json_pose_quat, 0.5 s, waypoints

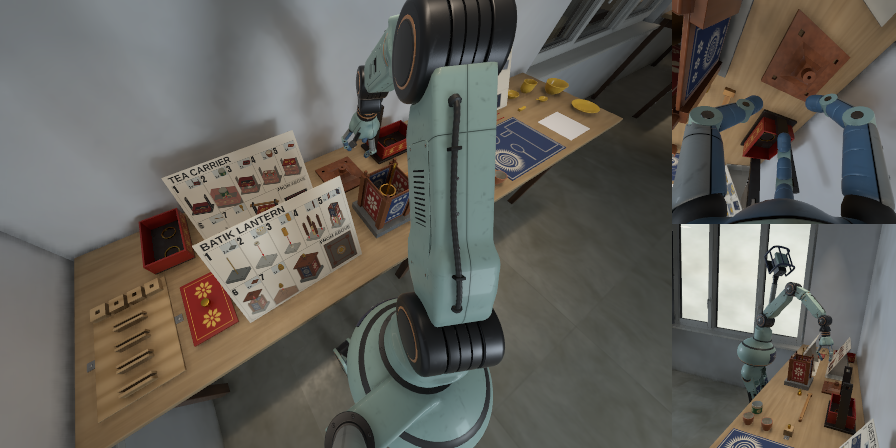R 548 -253 1015, 21 -11 -97, 98 5 21, 56, tips 0 -36 147, 31 18 147, -31 18 147. Base. Head -32 57. Camera 28 173 1550, 46 -29 -84, -53 -85 0
{"arm": {"position": [0.548, -0.253, 1.015], "rotation": [0.114, 0.689, 0.715, 0.036], "gripper": 0.056, "thumb": [0.000, -0.036, 0.147], "index": [0.031, 0.018, 0.147], "middle": [-0.031, 0.018, 0.147]}, "base": [0.000, 0.000, 0.000], "head": [-0.559, 1.000]}

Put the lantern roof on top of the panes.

{"arm": {"position": [0.636, -0.238, 0.891], "rotation": [0.000, 0.796, 0.605, -0.001], "thumb": [0.000, -0.036, 0.146]}, "head": [-0.557, 0.999]}
